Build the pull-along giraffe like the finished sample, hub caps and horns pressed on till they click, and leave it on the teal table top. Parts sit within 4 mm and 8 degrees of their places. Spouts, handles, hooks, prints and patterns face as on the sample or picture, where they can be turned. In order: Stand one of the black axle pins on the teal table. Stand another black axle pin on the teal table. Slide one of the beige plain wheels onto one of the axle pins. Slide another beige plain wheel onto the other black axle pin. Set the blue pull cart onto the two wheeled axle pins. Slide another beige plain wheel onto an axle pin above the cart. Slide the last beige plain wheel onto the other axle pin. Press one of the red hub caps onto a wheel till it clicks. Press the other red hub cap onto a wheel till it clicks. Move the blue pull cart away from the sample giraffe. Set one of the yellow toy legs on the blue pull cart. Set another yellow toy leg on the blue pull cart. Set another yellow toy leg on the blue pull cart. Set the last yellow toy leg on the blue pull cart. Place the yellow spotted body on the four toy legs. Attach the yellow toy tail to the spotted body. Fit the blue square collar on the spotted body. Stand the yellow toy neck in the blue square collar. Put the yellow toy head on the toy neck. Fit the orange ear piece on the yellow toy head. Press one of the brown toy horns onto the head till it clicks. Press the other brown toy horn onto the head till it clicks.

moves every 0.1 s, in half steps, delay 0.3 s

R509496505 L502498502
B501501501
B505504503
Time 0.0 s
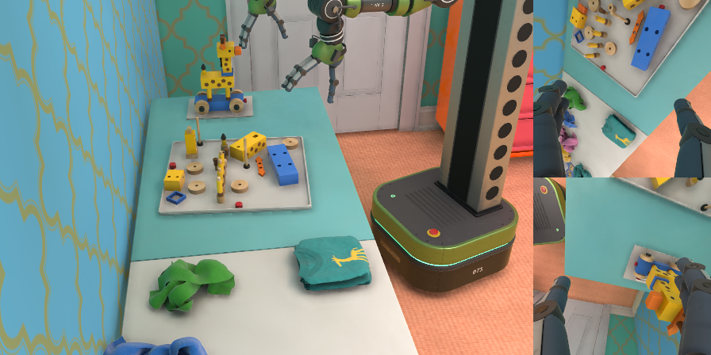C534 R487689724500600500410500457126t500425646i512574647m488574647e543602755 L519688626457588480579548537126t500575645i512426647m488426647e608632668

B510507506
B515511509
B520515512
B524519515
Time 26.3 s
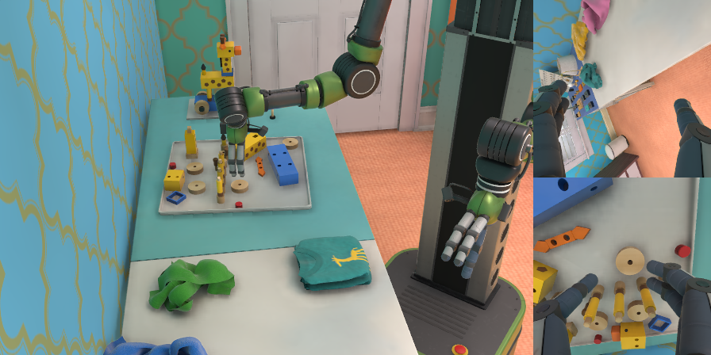C534 R469742616500600501491501400060t500461646i512538647m488538647e549677627 L580697464455566440540575553126t500575645i512426647m488426647e647678553

hold
R502500502
hold
hold
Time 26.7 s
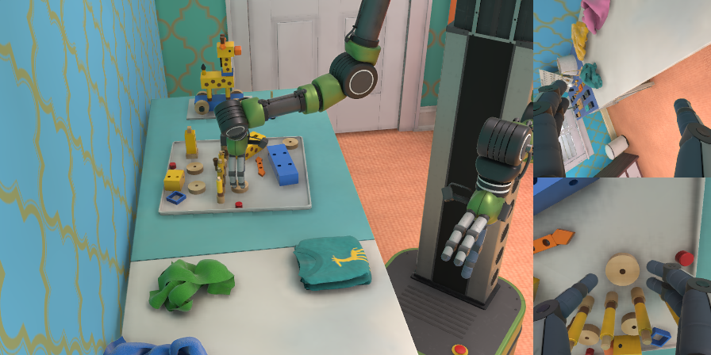C534 R469747614500600500491500400060t500461646i512538647m488538647e548677626 L580697464455566440540575553126t500575645i512426647m488426647e647678553

hold
R498506502
R497514505
R496522503
R500526502t500504500i500496500m500496500
R500524502t500505500i500495500m500495500
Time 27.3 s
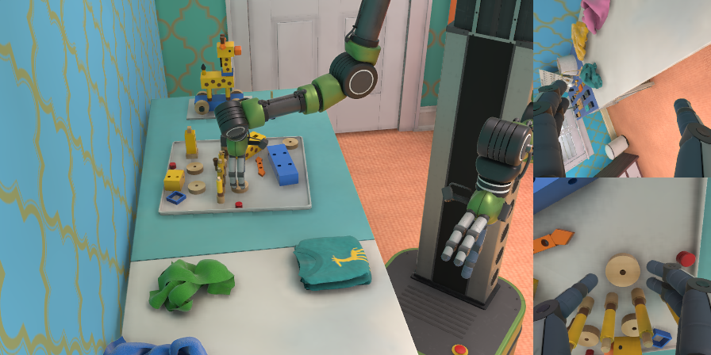C534 R469748615500600500491500400060t500461646i512538647m488538647e547677626 L580697464455566440540575553126t500575645i512426647m488426647e647678553

R500518502t500505500i500495500m500495500
R500510500t500505500i500495500m500495500
R502504500t500505500i500495500m500495500
Rt500505500i500495500m500495500
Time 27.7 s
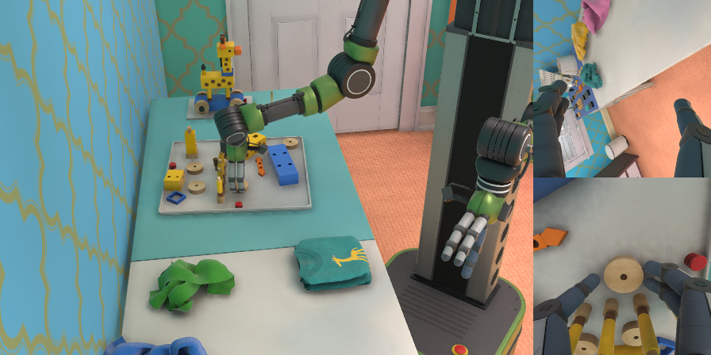C534 R468753615500600500491500400052t500465646i512534647m488534647e546676626 L580697464455566440540575553126t500575645i512426647m488426647e647678553

Rt500502500i500495500m500495500
Rt500504499i500498499m500498499
Rt500511497i500493498m500494498
Rt500517495i500489497m500489497
R502496502t500517495i500487497m500488497
R502482502i500486497m500487497
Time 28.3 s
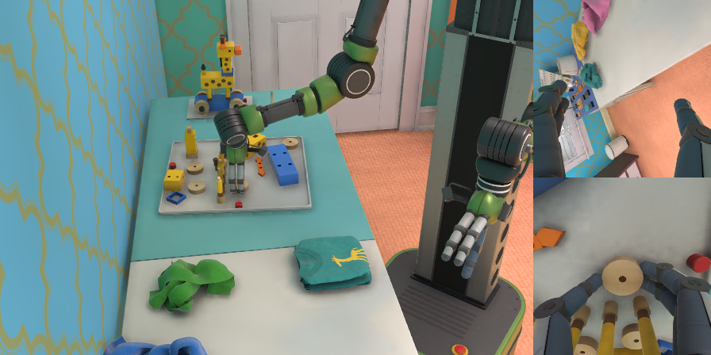C534 R468753615500600500491500400044t500469646i512530647m488530647e546676626 L580697464455566440540575553126t500575645i512426647m488426647e647678553

R503466504
R504448514500502502500
R508436527
R513432549500502500500
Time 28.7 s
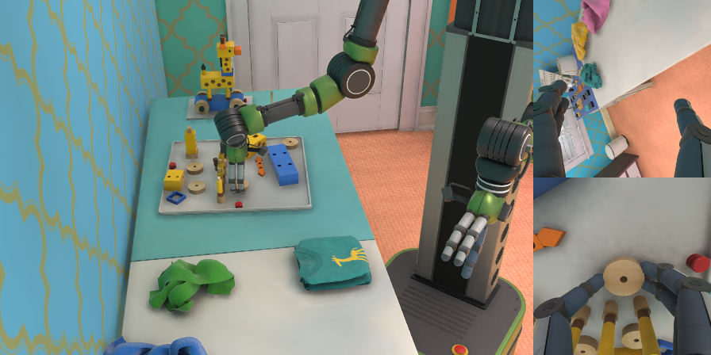C534 R468752615500600500491500400041t500471645i512530646m488529646e547677626 L580697464455566440540575553126t500575645i512426647m488426647e647678553

R516434566500502500500
R521438586500504500500
R525442601500504500500
R527448615502506500500
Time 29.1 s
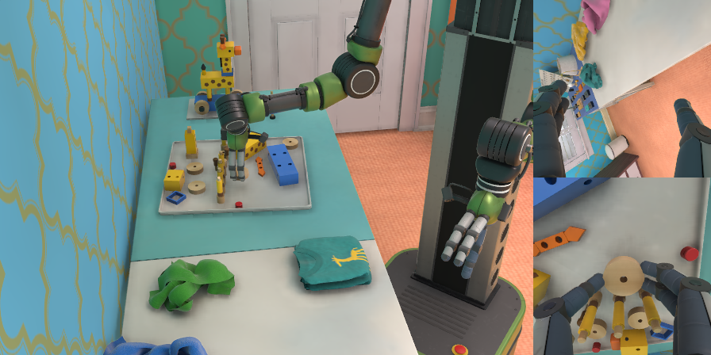C534 R470740622499600500490500400041t500471645i512530646m488529646e551678629 L580697464455566440540575553126t500575645i512426647m488426647e647678553

R529454623
R529462625502504500500
R531468629500504500500
R529472629500506500500
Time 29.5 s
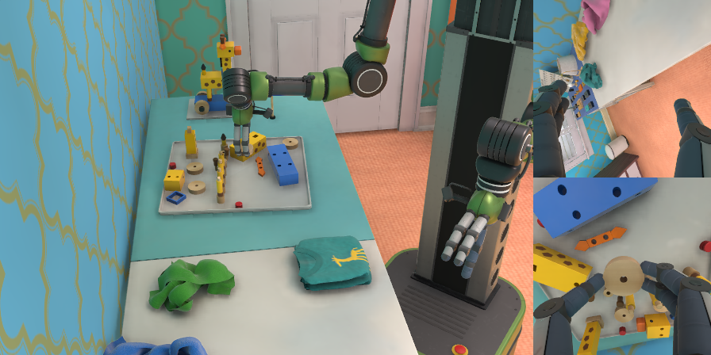C534 R474732638499600500488500401041t500471645i512530646m488529646e558679633 L580697464455566440540575553126t500575645i512426647m488426647e647678553

R532474631
R532478631502504500500
R532482631502504500500
R530484631502506500500
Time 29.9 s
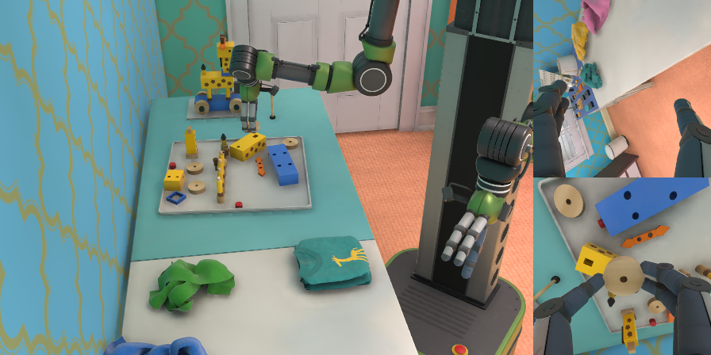C534 R478726660499600499485499401041t500471645i512530646m488529646e562679635 L580697464455566440540575553126t500575645i512426647m488426647e647678553

R530486631
R530490631502504500500
R530494631502504500500
R529498629502506502500
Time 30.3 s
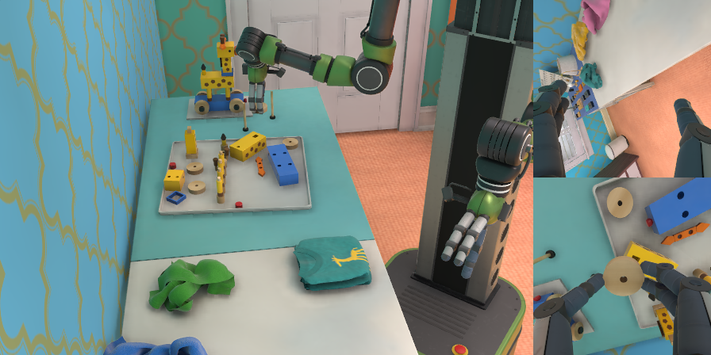C534 R484723683500600499482499402041t500471645i512530646m488529646e560679638 L580697464455566440540575553126t500575645i512426647m488426647e647678553

R529502625
R526506607
R521510584502502500500
R514514554
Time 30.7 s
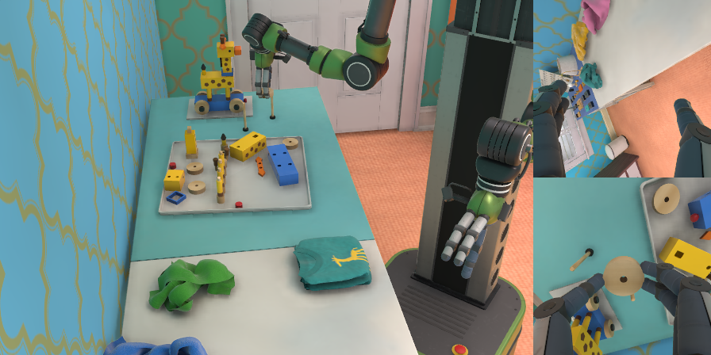C534 R489722706500600499479499402041t500471645i512530646m488529646e556678644 L580697464455566440540575553126t500575645i512426647m488426647e647678553

R508516529
R504516512
R503512504
R502506502
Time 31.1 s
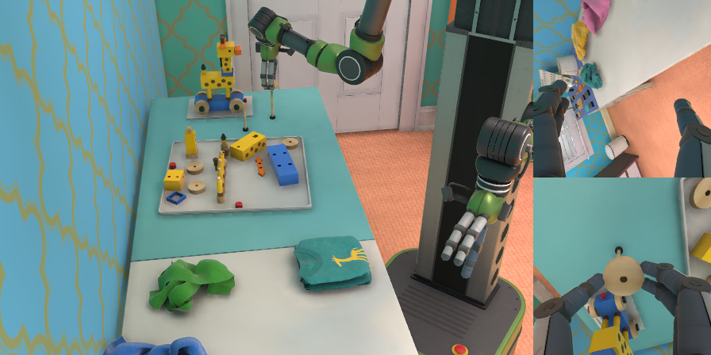C534 R492724720500600500478500402041t500471645i512530646m488529646e554677648 L580697464455566440540575553126t500575645i512426647m488426647e647678552

hold
hold
hold
R502502500
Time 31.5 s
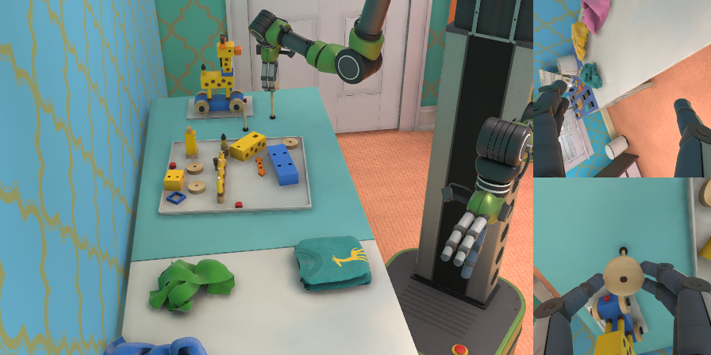C534 R492727721500600500478500402041t500471645i512530646m488529646e554677648 L580697464455566440540575553126t500575645i512426647m488426647e647678552

R504506497
R504510497498500500500
R504510497
R502510500
R502510502
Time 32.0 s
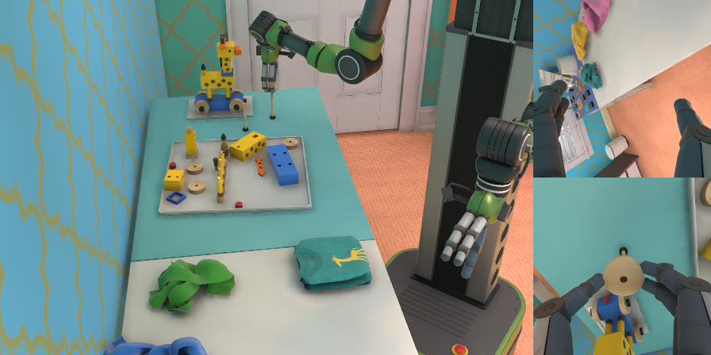C534 R492728720500600500478500402041t500471645i512530646m488529646e554677648 L580697464455566440540575553126t500575645i512426647m488426647e647678552

R502512502
R502510502
R502510500
hold
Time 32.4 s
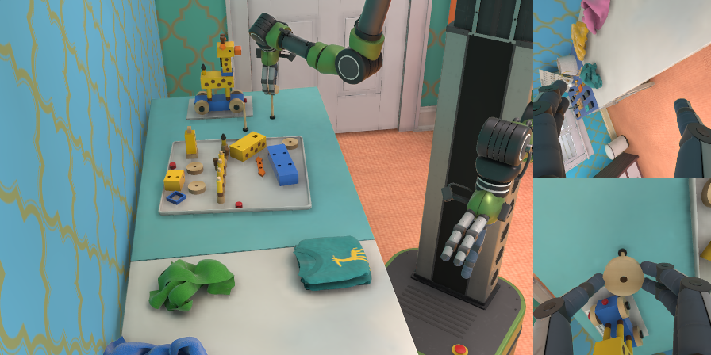C534 R492730720500600499478499402041t500471645i512530646m488529646e554677648 L580697464455566440540575553126t500575645i512426647m488426647e647678552

hold
hold
R504514501
R504532501
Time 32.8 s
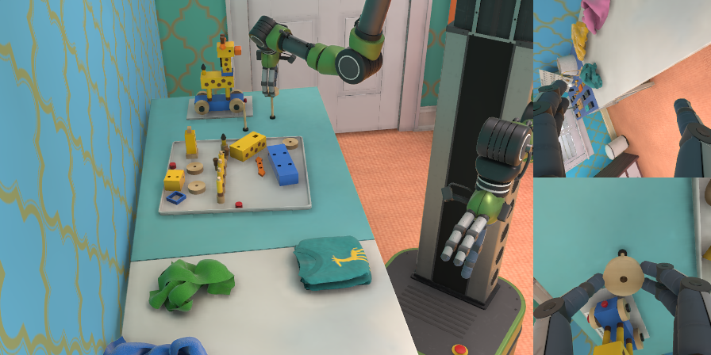C534 R492731720500600499478499402041t500471645i512530646m488529646e554677648 L580697464455566440540575553126t500575645i512426647m488426647e647678552

R504550499
R502558500
R502562500
R500564502
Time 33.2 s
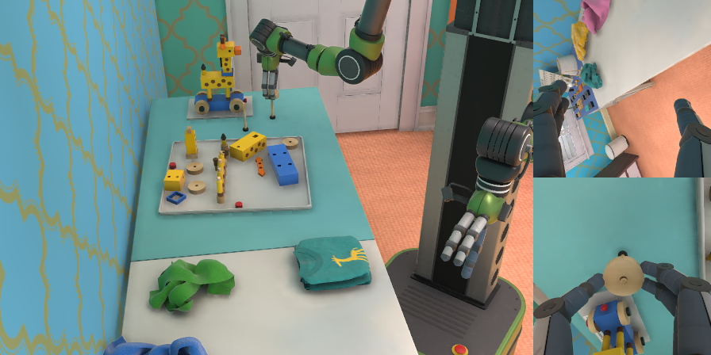C534 R492736720500600499478499402041t500471645i512530646m488529646e554677648 L580697464455566440540575553126t500575645i512426647m488426647e647678552

R502560502
R502554500
R502540500
R502526500
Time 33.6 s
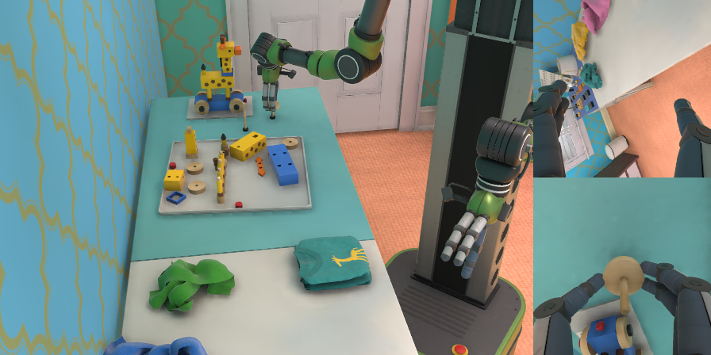C534 R492749720500600499478499402041t500471645i512530646m488529646e553677649 L580697464455566440540575553126t500575645i512426647m488426647e647678552

hold
hold
hold
R502500502t500511498i500489498m500490498
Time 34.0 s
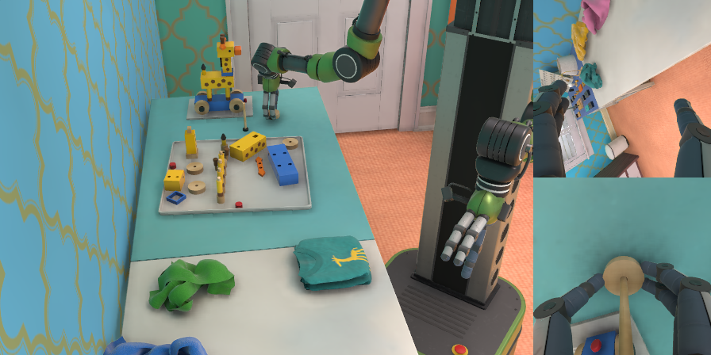C534 R492753720500600499478499402041t500471645i512530646m488529646e552677649 L580697464455566440540575553126t500575645i512426647m488426647e647678552

Rt500504499i500496499m500497499
R502498502t500499500i500501500m500501500
R502496502t500498500i500502500m500502500
R502484500t500497500i500503500m500503500
R502470500t500496500i500504500m500504500
